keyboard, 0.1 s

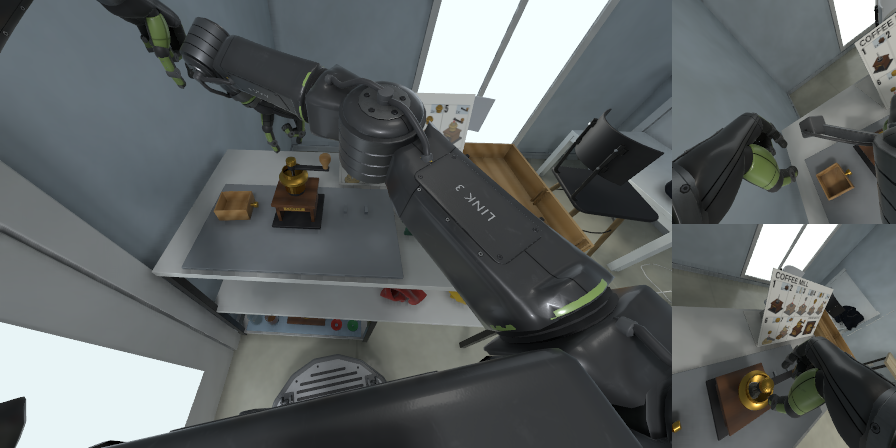R -116 300 490, 0 100 0, 80 0 60, 28, tips 15 17 125, 15 78 126, 6 43 77, -10 40 66, -21 39 59. L -299 164 508, 0 100 -1, 0 -1 -100, 19, tips 15 -23 124, 15 -71 125, 6 -44 74, -10 -40 66, -21 -39 60. Base. Camera 559, 0 78 62, 100 0 0

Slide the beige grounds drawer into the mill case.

R> z47 thumb 0 -10 -2 index 3 9 -2 middle 1 27 17 L> x1
